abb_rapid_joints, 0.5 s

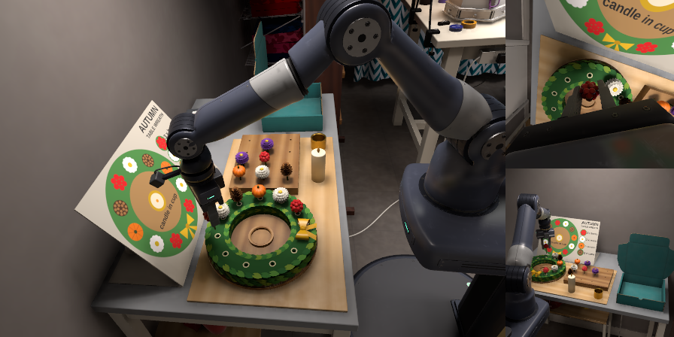R joints -15 54 58 0 68 -23, 618 144 130, -1 -1 -100, 61 -79 0, 32. Torso joints 517. Base. Camera 368 629 695, 21 -74 -64, -98 -17 -12
MoveAbsJ [-14.5,54.1,58.2,-0.4,68.0,-23.1], vmax, fine, tool0;
g_MoveTo 31.6;
Set_torso [516.6];
Set_base [0.0,0.0,0.0];

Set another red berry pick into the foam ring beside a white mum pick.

MoveAbsJ [-14.5,54.4,58.4,-0.3,67.5,-23.2], vmax, fine, tool0;
g_MoveTo 22.5;
Set_base [0.1,-0.1,0.0];
